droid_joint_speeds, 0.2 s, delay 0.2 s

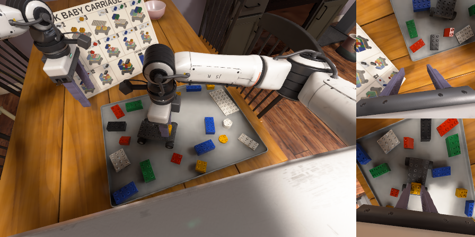R joints 68 21 -79 102 -110 96 11, 406 -44 818, 0 1 -100, 92 -39 0, 30. L joints 95 26 -107 65 -79 78 -58, 583 196 862, 0 0 -100, -100 9 0, 74. Torso joints 334. Base. Head -14 57. Camera 137 -17 1290, 53 -13 -84, -24 -97 0

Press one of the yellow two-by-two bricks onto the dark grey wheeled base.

[0.01, 0.00, 0.01, 0.01, 0.02, 0.02, 0.01, 1.00, 0.00, 0.00, 0.00, 0.00, 0.00, 0.00, 0.00, 0.42, 0.001, 0.000, 0.000, 0.00, 0.00, 0.00]
